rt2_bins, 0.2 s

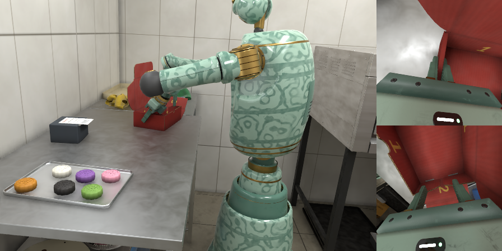R 529 -121 80, 0 1 -100, 100 5 0, 63. L 539 92 43, 57 5 -82, 6 -100 -2, 9. Base. Camera -151 1270 445, 36 -89 -30, -92 -39 5

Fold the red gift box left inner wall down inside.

0 128 128 126 128 128 128 107 128 128 124 128 129 128 255 128 128 128
